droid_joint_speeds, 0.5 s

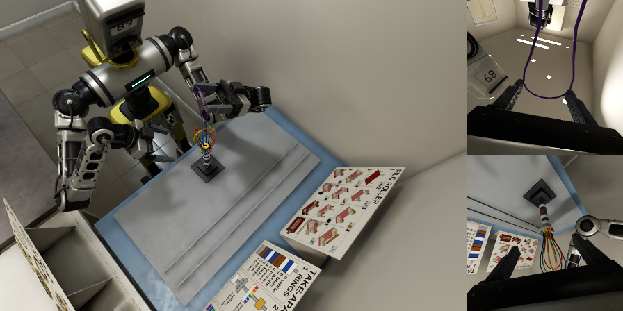R joints 54 39 -23 139 83 -96 19, 346 -85 279, 35 62 -70, -87 50 0, 100. L joints 54 -10 7 92 111 -89 -37, 410 32 482, -34 -85 41, 94 -31 12, 80. Torso joints 462. Base. Camera 734 -232 984, -26 35 -90, 72 69 6

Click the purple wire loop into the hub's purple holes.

[0.00, 0.00, 0.00, 0.00, 0.00, 0.00, 0.00, 0.09, -0.23, 0.06, -0.07, 0.03, 0.13, -0.03, -0.15, 0.36, 0.001, 0.000, 0.000, 0.000]
